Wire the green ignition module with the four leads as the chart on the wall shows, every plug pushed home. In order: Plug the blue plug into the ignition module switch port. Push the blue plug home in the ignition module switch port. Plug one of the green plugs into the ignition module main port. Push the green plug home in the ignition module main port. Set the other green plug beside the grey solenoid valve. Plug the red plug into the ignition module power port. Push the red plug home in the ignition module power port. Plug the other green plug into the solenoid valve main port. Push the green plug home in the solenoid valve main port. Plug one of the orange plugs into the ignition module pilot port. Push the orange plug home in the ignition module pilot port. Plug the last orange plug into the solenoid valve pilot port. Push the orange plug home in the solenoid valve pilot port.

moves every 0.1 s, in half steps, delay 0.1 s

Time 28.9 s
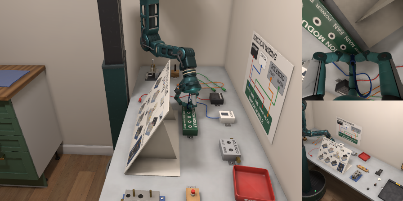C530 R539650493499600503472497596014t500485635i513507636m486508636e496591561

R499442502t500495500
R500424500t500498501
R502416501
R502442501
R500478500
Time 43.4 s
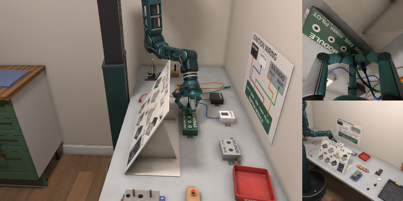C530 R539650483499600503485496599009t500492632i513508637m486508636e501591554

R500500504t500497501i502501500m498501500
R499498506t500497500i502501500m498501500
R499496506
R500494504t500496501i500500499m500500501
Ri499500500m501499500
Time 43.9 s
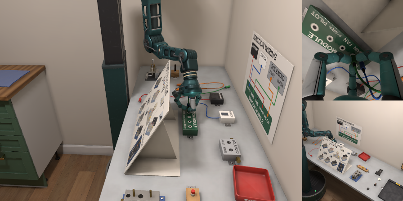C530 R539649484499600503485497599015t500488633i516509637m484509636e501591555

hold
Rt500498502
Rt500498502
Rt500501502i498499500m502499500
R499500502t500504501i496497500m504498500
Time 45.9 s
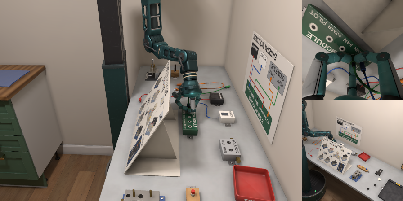C530 R539650484500600503485497599009t500489635i511507635m488507635e500591555

R499510502
R500506500
R498502499
R498498499
hold
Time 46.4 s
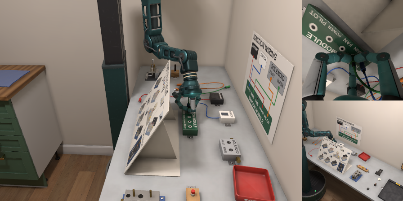C530 R539650484499600504485496599009t500489635i511507635m488507635e501591555

hold
hold
hold
R498502499t500508495i489493492m511493492
R498504499t500500499i499500500m501500500
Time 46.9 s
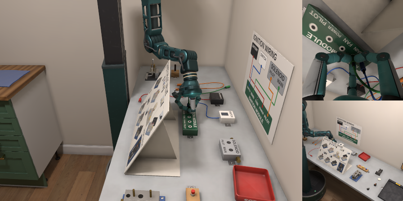C530 R539650484499600504485496599009t500489635i511507636m488507635e501591555

Rt500499500i501500500m499500500
R500502500t500498500i501501500m499501500
R500494500t500498500i502501500m498501500
R500482500t500497500i502501500m498501500
R500462500t500492500i506503500m494503500
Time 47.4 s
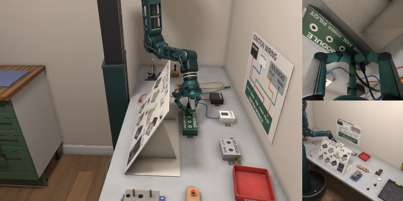C530 R539650484499600504485496599014t500486636i513508636m486508636e501591555

R500442500
R500422500t500495501m497501501
R500416500
R500442500
hold
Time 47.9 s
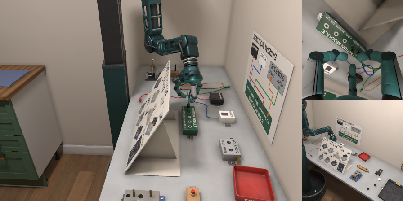C530 R539633484500600503485497599026t500479637i518511636m481511637e501591554

hold
hold
R523478512500492504500
R545454527499486511500
R558440541497484510500
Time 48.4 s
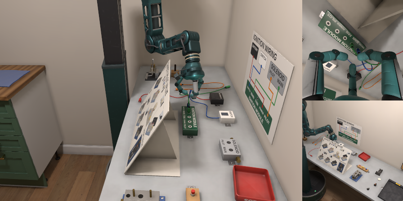C530 R541629486497600503481497598026t500479637i519511636m481511637e502591552

R558440552501488507500
R555442562504492502500
R554446568505494498500
R554454573507496495500
R554458575511496492500
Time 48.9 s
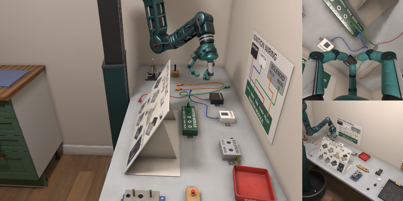C530 R556614500494600503473495596026t500479637i519511636m481511637e509590550

R555466578512492491500
R556472576513490493500
R554478573512488495500
R548482563512486495500
R529490539
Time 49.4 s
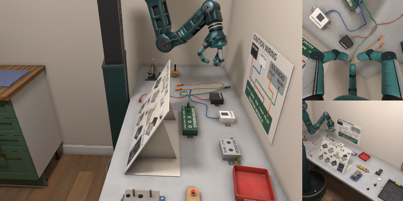C530 R570606520499599512465489593026t500479637i519511636m481511637e517589550

hold
R500500500503500499500
hold
hold
B500500499
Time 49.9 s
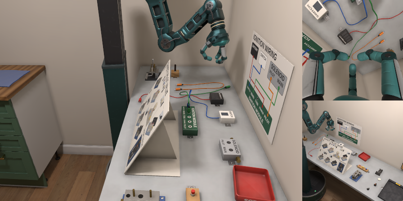C530 R572605523500599515462486592026t500479637i519511636m481511637e519589550

B502500489
B505500472
B507500457
B507500454
B505500465
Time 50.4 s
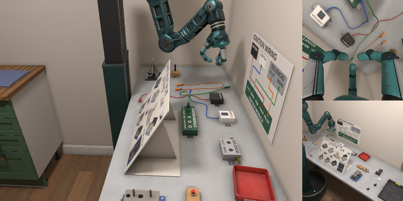C530 R571605516501599514470487594026t500479637i519511636m481511637e520589547

R498500499 B503500483
R496498503
hold
hold
hold
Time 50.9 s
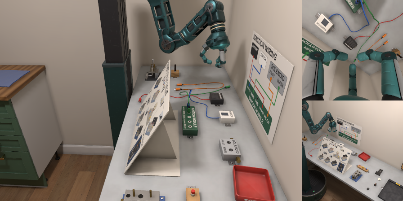C530 R570605511502599515474486596026t500479637i519511636m481511637e521589545

hold
hold
hold
hold
hold
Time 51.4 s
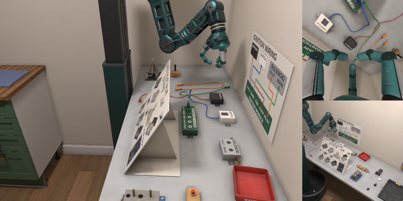C530 R570605511502599515474486596026t500479637i519511636m481511637e521589545

R500508500e500510500
R500524500e500524500
R500540500e500538500
R500550500e496544503
R500556500e494546503
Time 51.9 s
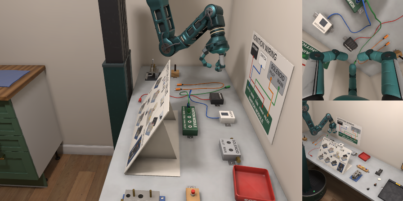C530 R570611511502599515474486596026t500479637i519511636m481511637e520593545

R500550500e496544503
R500542500e500544500
R500542500e500544500
R500544500e500544500
R500544500e500544500
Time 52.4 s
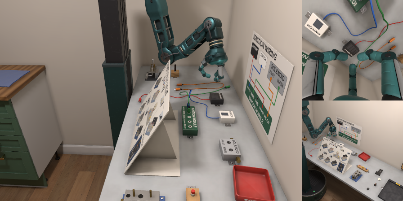C530 R570624511502599515474486596026t500479637i519511636m481511637e519604545

R500540500e503544499
R500540500e504544497
R500534500e507542495
R500520500e506530497
hold
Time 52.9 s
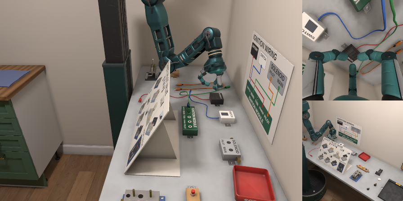C530 R570634511502599515474486596026t500479637i519511636m481511637e520616545

hold
hold
R500502500
hold
R510490508498502495500
